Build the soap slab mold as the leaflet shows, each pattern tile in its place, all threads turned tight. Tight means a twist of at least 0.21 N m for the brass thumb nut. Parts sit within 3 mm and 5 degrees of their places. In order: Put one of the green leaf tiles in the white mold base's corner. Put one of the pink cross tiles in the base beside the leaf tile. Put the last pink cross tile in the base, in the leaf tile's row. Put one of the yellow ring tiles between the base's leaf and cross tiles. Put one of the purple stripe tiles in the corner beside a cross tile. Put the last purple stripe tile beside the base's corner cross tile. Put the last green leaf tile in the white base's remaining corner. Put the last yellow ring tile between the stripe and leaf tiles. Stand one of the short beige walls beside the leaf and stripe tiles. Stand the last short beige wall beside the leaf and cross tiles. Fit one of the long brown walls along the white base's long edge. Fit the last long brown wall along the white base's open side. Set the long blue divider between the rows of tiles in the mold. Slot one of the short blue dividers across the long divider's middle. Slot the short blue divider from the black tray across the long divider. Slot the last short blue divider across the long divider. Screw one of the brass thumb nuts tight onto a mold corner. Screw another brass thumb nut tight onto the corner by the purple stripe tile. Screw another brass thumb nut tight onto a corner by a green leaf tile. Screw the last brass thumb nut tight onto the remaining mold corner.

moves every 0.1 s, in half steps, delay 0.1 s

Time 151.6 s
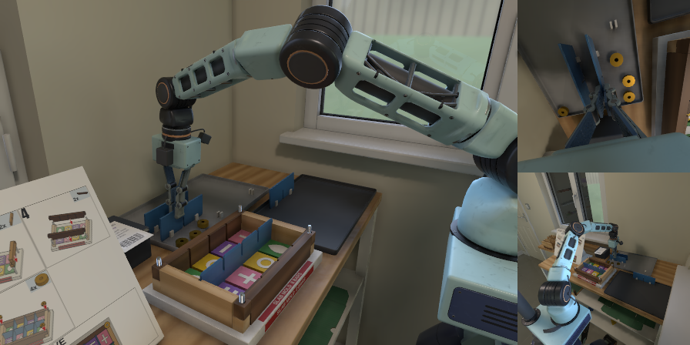C520 R452596448494600502589506455003e521502392

hold
hold
R499478501e503494494
R500452500e508482491
R508420491e518462486
R520404481500494500500
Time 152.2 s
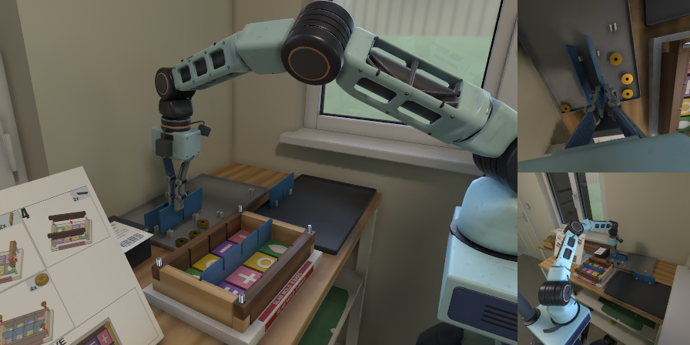C520 R452590448494600503589506455003e522500392

R535420464500470497500
R548450449500446497500
R558474436500434497500
R568480427501432496500
R570484425500434494500
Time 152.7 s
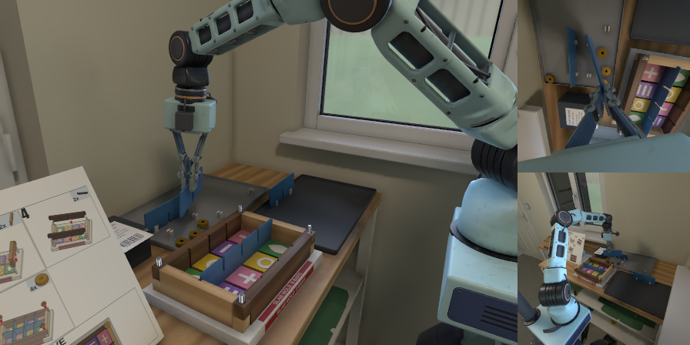C520 R465574435494600501600506494003e533482383

R571484424500432494500e563440465
R570484425501434496500
R570484425501434496500
R571484427501432496500
R570484428501434496500
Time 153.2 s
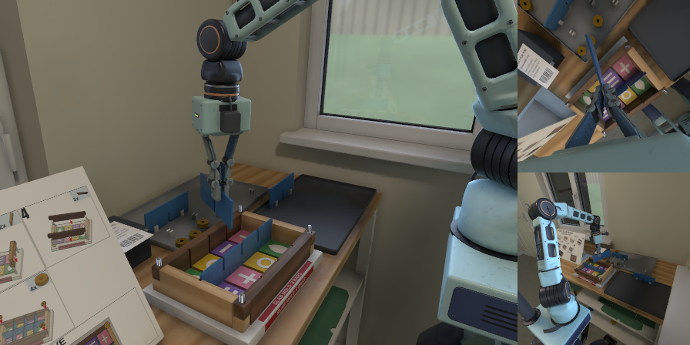C520 R484569415497600500584502555003e552464374

R563494433503438497500
R554506443503448497500
R534524466501468496500
R513536485
R503526497499500499500
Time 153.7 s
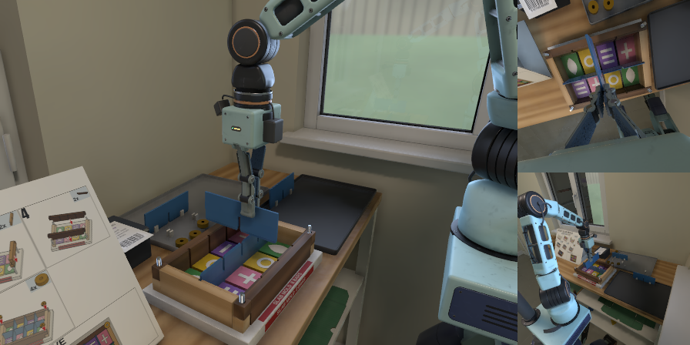C520 R498571400500600501551499586003e569456374

R500508500
hold
hold
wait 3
R500502500
R500508500
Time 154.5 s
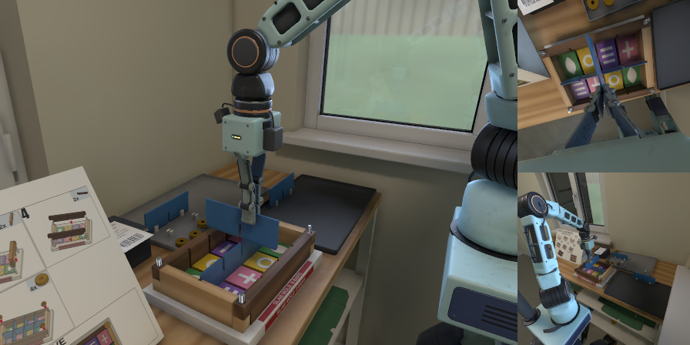C520 R498574400500600501552500586003e567456374

R501512499499500499500
R501512499
R500510500
R500510500
R500510500
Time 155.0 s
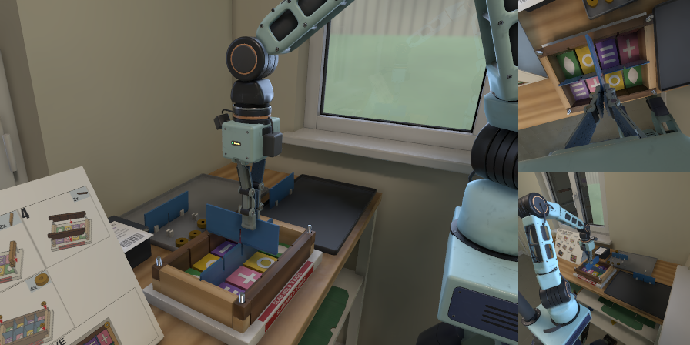C520 R498577400501600500552500586003e565457373

R500512500
R500512500
R500510500
R500510500
R500510500
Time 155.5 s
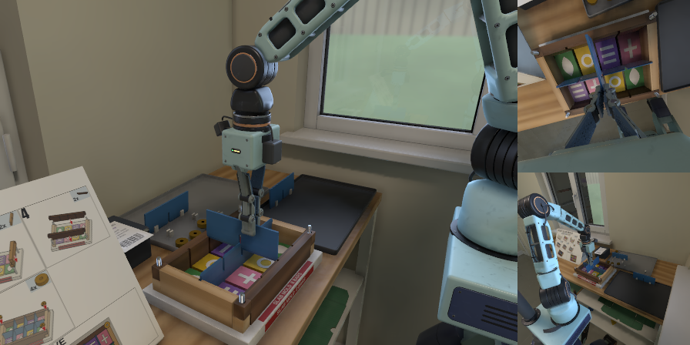C520 R498580400501600500552500586003e564458373

R500510500
R500510500
R500512500
R499512499
R499510499
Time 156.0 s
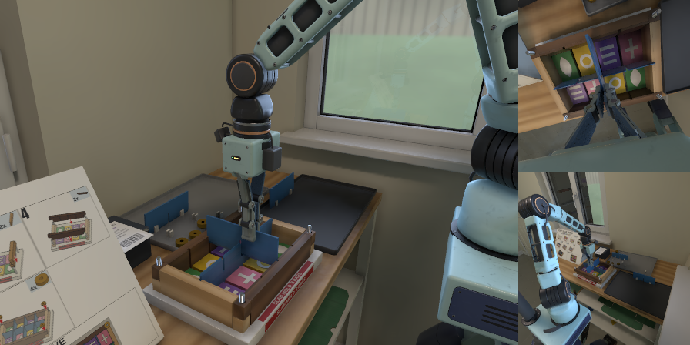C520 R498583400501600500552500586003e562459373

R500510500
R500508500499500501500e494504495
hold
R500500500
hold
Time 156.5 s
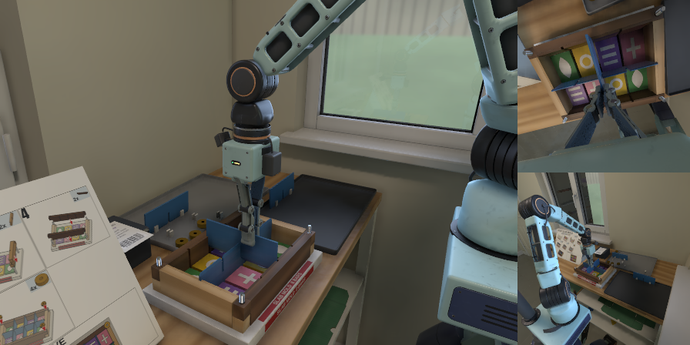C520 R498585400500600499552500585003e560460372

hold
R500512500
R500524500
R500524500
R500518500
R500516500
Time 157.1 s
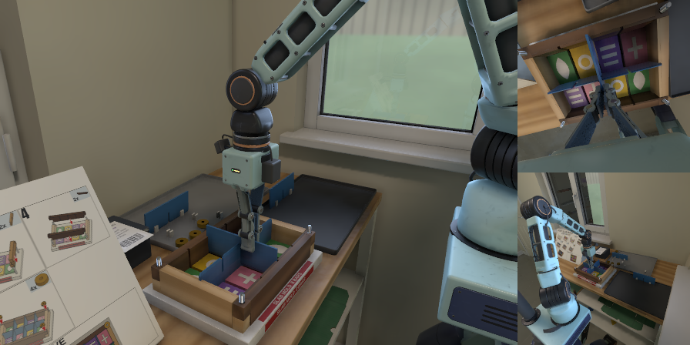C520 R498588400500600499552500586003e558461372

R500516500
hold
R500502500
hold
hold
R500502500500500500510
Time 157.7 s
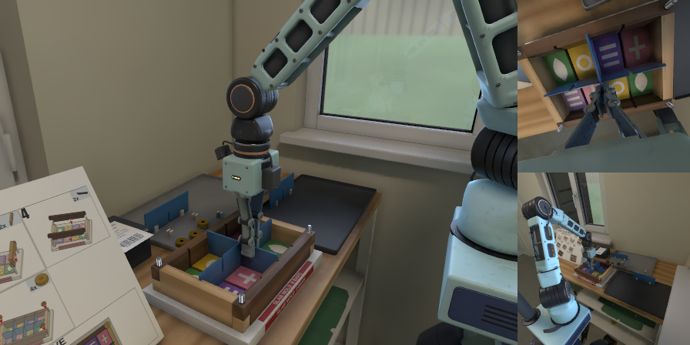C520 R498591400500600499552501585003e556462372

R500502500500500500508
hold
hold
hold
hold
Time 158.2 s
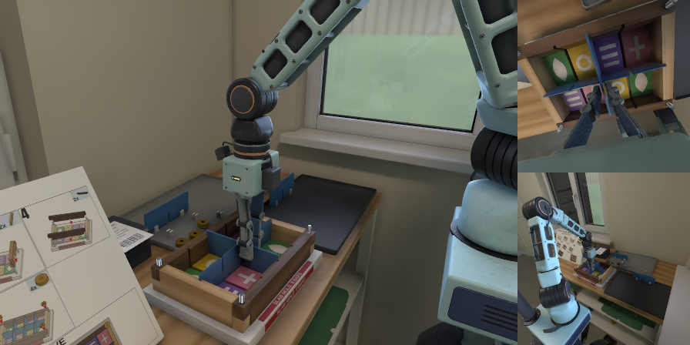C520 R498591400500600499552501585014e556462372

hold
R500480500
R500456503500502500500
R503436521500508500500
R508434545501518499500
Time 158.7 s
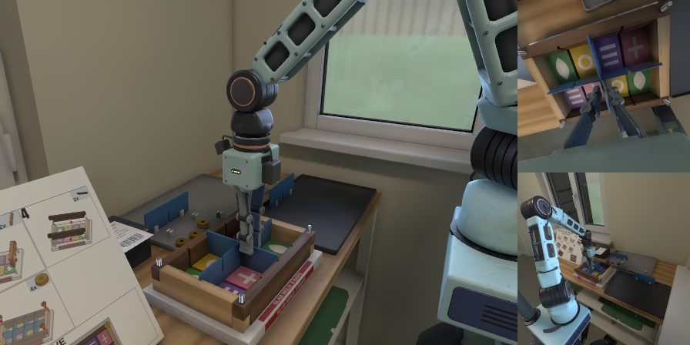C520 R498587400500600499552501585014e559460372

R515460576501534499500
R520492601501548499500
R523510612501552499500
R521512611501552499500e464520522
R521510611503552500500e459524525
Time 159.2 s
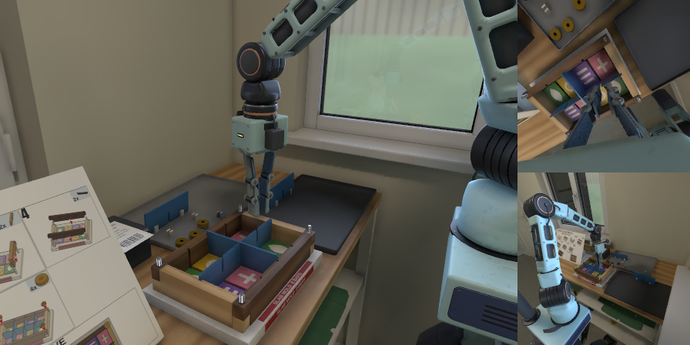C520 R502579422501600500578499563014e560459378

R522512614503552500500e456526531
R523512612501550499500
R523512612501552499500
R523512612501554499500
R523512609501550499500
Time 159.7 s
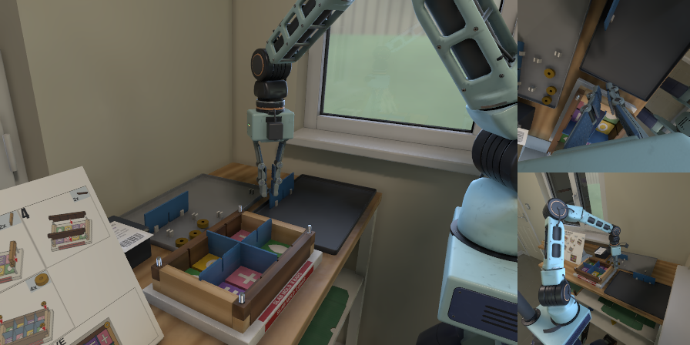C520 R508582453502600500598498518014e548467389

R522512614504550498500
R522512614504552498500
R521510608501550499500
R521510599500546500500
R517508577500536500500e486542552
